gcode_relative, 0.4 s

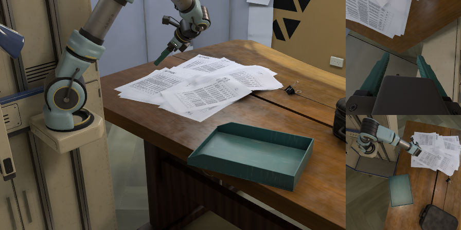R 623 1 967, -16 70 -70, -88 -42 -21, 56. Camera -365 -1265 1520, 57 69 -44, 76 -65 -4

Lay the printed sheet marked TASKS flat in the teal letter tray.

G91 G1 X13.4 Y-24.6 Z-28.5 A-13.9 B-7.0 C3.6 S50.0
